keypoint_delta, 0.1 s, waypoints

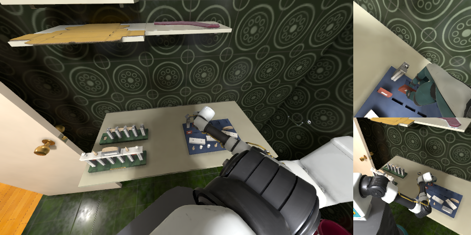R 135 648 569, 0 100 1, -12 -1 99, 0, tips 15 38 124, 16 55 126, 6 45 63, -10 42 56, -22 41 51. Base. Head -38 46. Camera 764, 0 72 69, 100 0 0

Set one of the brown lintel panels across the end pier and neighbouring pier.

R421485496501499498500500498t501511496i502488495m500500500r501499500l500501499 B500500500 E502500
